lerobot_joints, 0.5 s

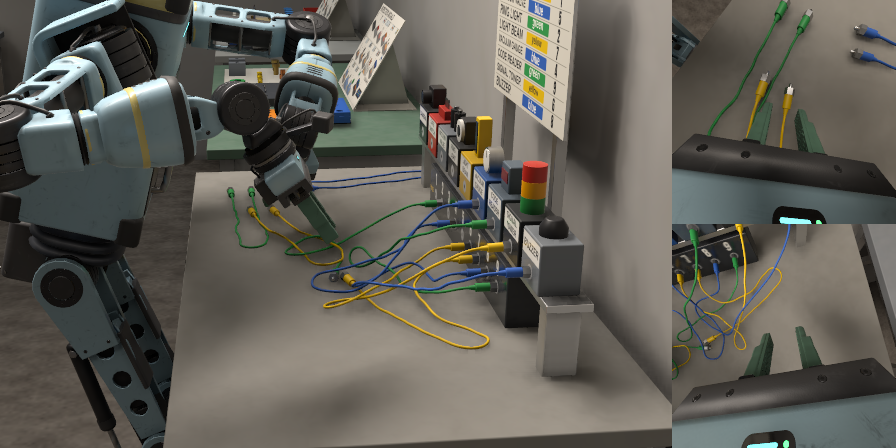R joints 125 115 -106 129 -104 64 15, 344 -520 192, 56 0 -83, 1 -100 1, 33. L joints 99 4 -112 103 -84 98 -150, 289 73 46, -20 52 -83, 94 35 -1, 33. Torso joints 487. Base. Camera 247 -1784 649, 8 94 -33, 100 -9 0
{"right_j1.pos": 125.2, "right_j2.pos": 115.0, "right_j3.pos": -106.4, "right_j4.pos": 128.5, "right_j5.pos": -104.3, "right_j6.pos": 64.4, "right_j7.pos": 15.2, "right_grip.pos": 30, "left_j1.pos": 98.9, "left_j2.pos": 4.4, "left_j3.pos": -112.5, "left_j4.pos": 103.0, "left_j5.pos": -83.8, "left_j6.pos": 98.3, "left_j7.pos": -150.0, "left_grip.pos": 30, "t1.pos": 486.9, "forward.pos": 0.0, "left.pos": 0.0, "turn_left.pos": 0.0}

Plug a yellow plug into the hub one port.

{"right_j1.pos": 125.2, "right_j2.pos": 114.9, "right_j3.pos": -106.4, "right_j4.pos": 128.6, "right_j5.pos": -104.5, "right_j6.pos": 64.4, "right_j7.pos": 15.4, "right_grip.pos": 30, "left_j1.pos": 98.5, "left_j2.pos": 5.7, "left_j3.pos": -113.2, "left_j4.pos": 104.1, "left_j5.pos": -84.8, "left_j6.pos": 97.5, "left_j7.pos": -149.8, "left_grip.pos": 30, "t1.pos": 486.9, "forward.pos": 0.1, "left.pos": 0.0, "turn_left.pos": 0.0}
